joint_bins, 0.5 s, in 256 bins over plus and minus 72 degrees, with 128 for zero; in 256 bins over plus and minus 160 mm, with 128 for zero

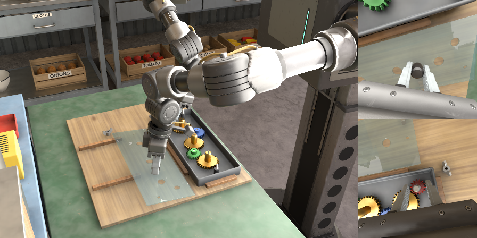R joints 87 19 -125 122 -62 -46 4, 454 -156 49, 43 5 -90, 11 -99 0, 38. L joints 84 5 -111 76 -66 -7 139, 564 68 39, 12 1 -99, 39 92 5, 25. Torso joints 739. Base. Camera 772 912 791, -26 -79 -56, -95 31 0

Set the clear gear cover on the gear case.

143 134 134 129 127 151 119 37 128 128 128 128 128 128 128 0 128 128 128 128
